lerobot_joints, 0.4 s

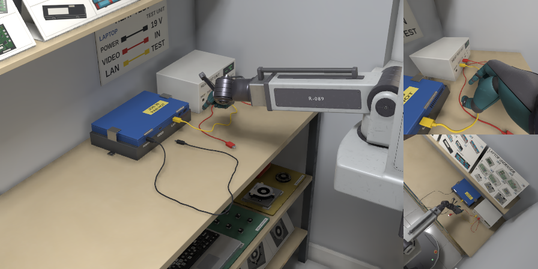R joints -7 80 35 -53 -59 134, 690 -59 114, 66 -4 -75, -6 -100 0, 16, tips 14 23 122, 16 72 123, 6 36 86, -8 31 78, -18 31 69. Torso joints 692. Base. Camera -300 1497 1074, 47 -72 -51, -84 -54 -2
{"j1.pos": -6.7, "j2.pos": 80.2, "j3.pos": 34.9, "j4.pos": -52.7, "j5.pos": -59.3, "j6.pos": 134.1, "grip.pos": 17, "thumb_x.pos": 14.5, "thumb_y.pos": 23.0, "thumb_z.pos": 121.7, "index_x.pos": 15.6, "index_y.pos": 71.6, "index_z.pos": 123.1, "middle_x.pos": 6.4, "middle_y.pos": 36.1, "middle_z.pos": 86.2, "ring_x.pos": -8.4, "ring_y.pos": 31.2, "ring_z.pos": 77.5, "little_x.pos": -18.2, "little_y.pos": 31.2, "little_z.pos": 69.3, "t1.pos": 692.4, "forward.pos": 0.0, "left.pos": 0.0, "turn_left.pos": 0.0}

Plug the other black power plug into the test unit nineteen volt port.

{"j1.pos": -16.4, "j2.pos": 77.1, "j3.pos": 55.7, "j4.pos": -55.2, "j5.pos": -62.7, "j6.pos": 142.1, "grip.pos": 16, "thumb_x.pos": 14.1, "thumb_y.pos": 22.7, "thumb_z.pos": 121.2, "index_x.pos": 15.5, "index_y.pos": 71.5, "index_z.pos": 123.0, "middle_x.pos": 6.4, "middle_y.pos": 36.1, "middle_z.pos": 86.0, "ring_x.pos": -8.4, "ring_y.pos": 30.9, "ring_z.pos": 77.2, "little_x.pos": -18.1, "little_y.pos": 31.7, "little_z.pos": 70.2, "t1.pos": 692.3, "forward.pos": 0.0, "left.pos": 0.0, "turn_left.pos": 0.0}
